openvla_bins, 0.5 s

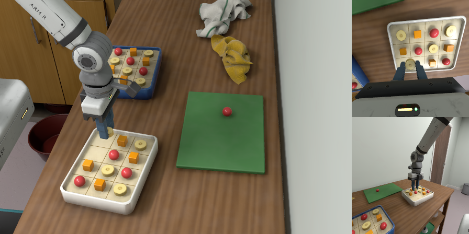R -169 29 1082, 3 74 67, -26 65 -71, 27. Base. Camera 840, -3 -74 -67

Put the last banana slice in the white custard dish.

107 144 123 128 128 128 60 128 128 128
